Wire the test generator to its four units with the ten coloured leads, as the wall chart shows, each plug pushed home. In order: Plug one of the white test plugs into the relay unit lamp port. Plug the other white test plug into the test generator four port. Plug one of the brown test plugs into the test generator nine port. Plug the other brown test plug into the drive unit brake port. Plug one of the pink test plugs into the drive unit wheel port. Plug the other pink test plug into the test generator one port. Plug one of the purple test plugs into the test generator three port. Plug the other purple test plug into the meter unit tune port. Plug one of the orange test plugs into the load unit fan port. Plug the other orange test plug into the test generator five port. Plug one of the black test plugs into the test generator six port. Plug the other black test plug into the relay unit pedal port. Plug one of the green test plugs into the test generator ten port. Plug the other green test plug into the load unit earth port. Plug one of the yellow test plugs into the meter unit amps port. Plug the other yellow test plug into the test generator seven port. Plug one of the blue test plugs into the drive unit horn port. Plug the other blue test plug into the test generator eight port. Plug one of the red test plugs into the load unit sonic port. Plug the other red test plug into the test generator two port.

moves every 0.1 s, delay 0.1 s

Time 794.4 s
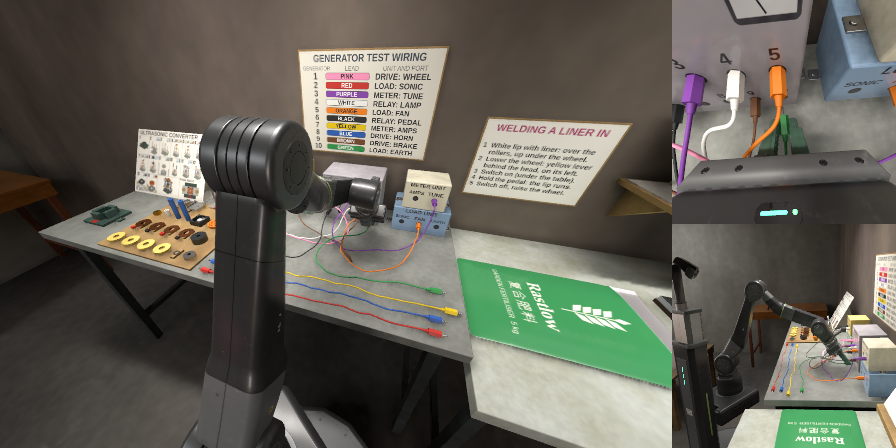C534 R529612421518579559596500471015e477520317 E458534

R503499509
R503500509
R502499507
R502499507
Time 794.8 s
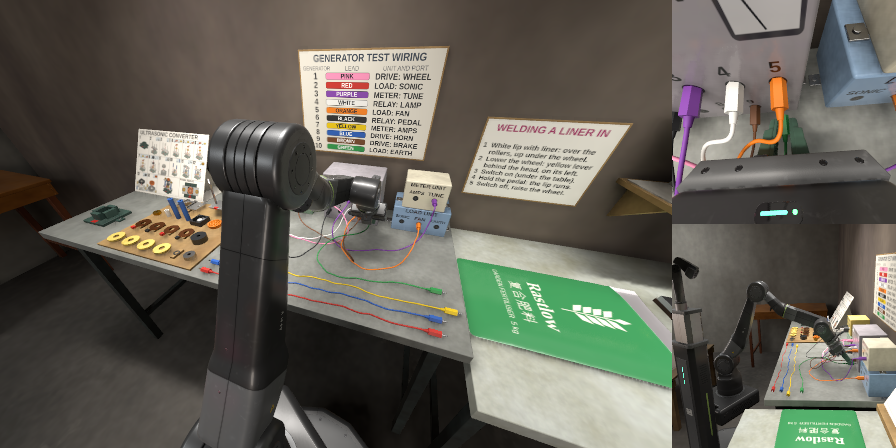C534 R530612426518579559596500471015e478522320 E458534

R503499508
R503499509
R503499510
R503499510
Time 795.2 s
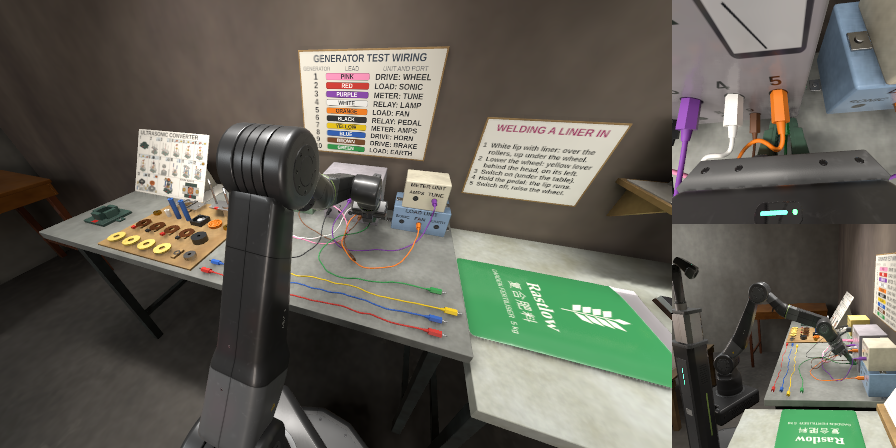C534 R532612428518580558596500471015e479523323 E458534

R503499510
R502499508
R502499506
R501499502
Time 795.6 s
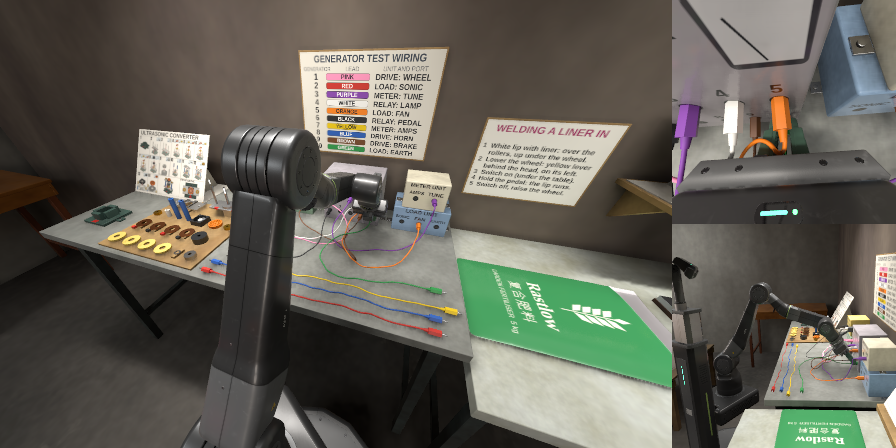C534 R532612429518580558596500471015e479524324 E458534

R499499499
R499499498
hold
hold
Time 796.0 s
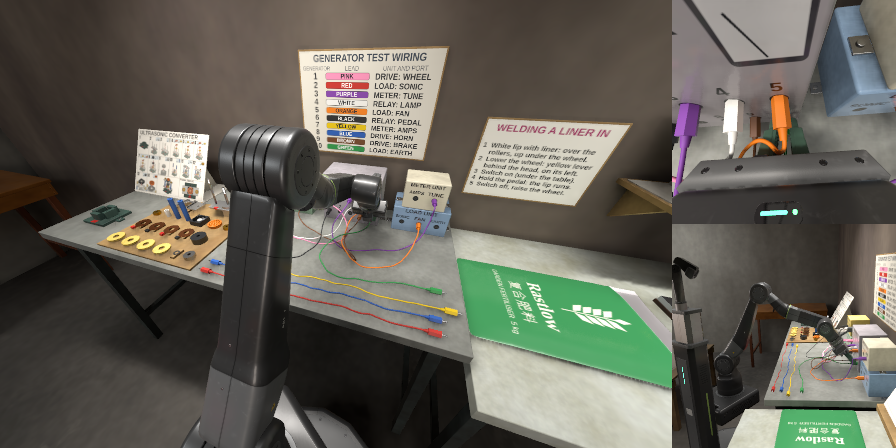C534 R531612428518579559596500471015e479523323 E458534

R500499498500500500511
hold
hold
hold
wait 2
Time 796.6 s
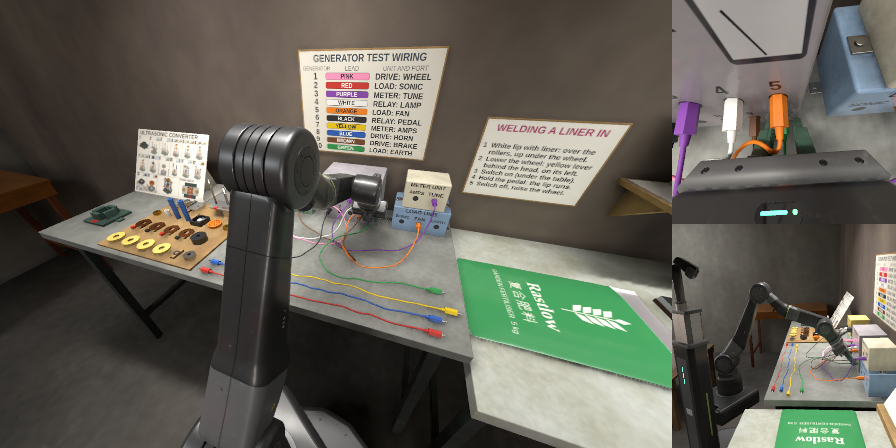C534 R532612428518579559596500471026e479523323 E458534

R498495497
R497488491
R501481483
R509477476
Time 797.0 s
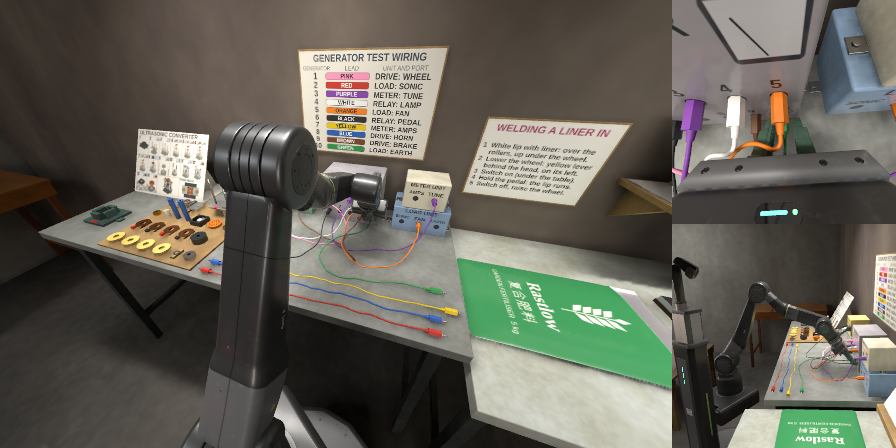C534 R531607424518579559596500471026e478520318 E458534

R511473473
R506466474
R502467476500503500500
R500476479500506500500
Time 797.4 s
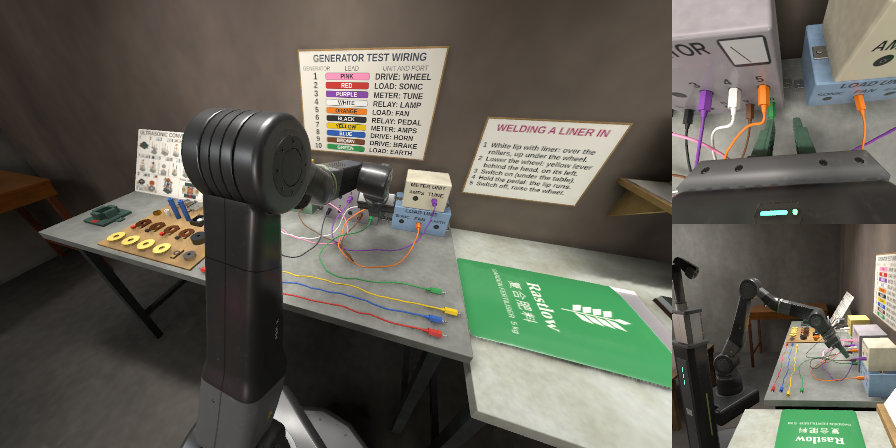C534 R535594414519579559595500469026e475515307 E458534

R503488480500510500500
R507497479500514500500
R509501478500516500500
R510503477500518500500
